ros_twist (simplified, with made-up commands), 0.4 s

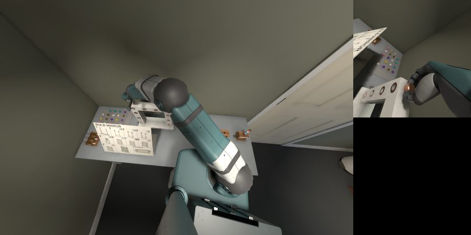R 408 597 343, 20 -6 -98, 26 97 0, 18, tips 15 31 124, 20 64 124, 4 64 125. Base. Head 12 62. Camera 3 187 1028, 46 10 -88, 22 -98 0

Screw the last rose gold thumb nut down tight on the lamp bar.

twist: {linear: {x: 0.002, y: 0.001, z: 0.002}, angular: {x: 0.12, y: 0.33, z: -0.47}}
gripper: {position: 0.003}
thumb: {thumb_x: 0.000, thumb_y: 0.005, thumb_z: -0.001}
index: {index_x: 0.000, index_y: 0.000, index_z: 0.000}
middle: {middle_x: 0.001, middle_y: -0.004, middle_z: -0.001}
cmd_vel: {linear: {x: 0.000, y: 0.000}, angular: {z: 0.000}}
head: {pan: 0.00, tilt: 0.00}
